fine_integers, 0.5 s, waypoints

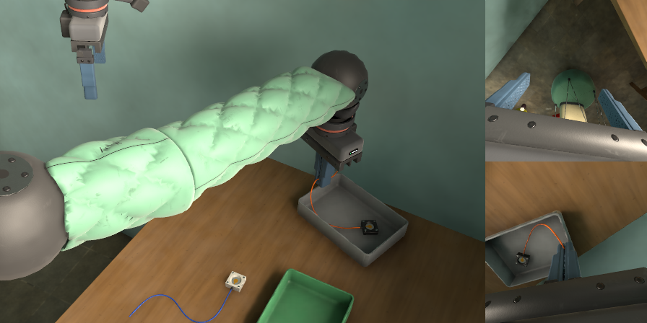R 1007 36 60, 0 0 -100, -45 89 0, 0. L 623 227 182, -9 -5 -99, -5 -100 5, 110. Camera 786 -603 733, 9 72 -69, 99 -12 0
100662,3601,6015,7220,-30532,-46,18,62344,22730,18208,30879,-786,-1367,11000

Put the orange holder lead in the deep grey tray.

102207,2205,3974,-5322,-30925,-19,4,62330,22734,18213,30878,-788,-1364,11000
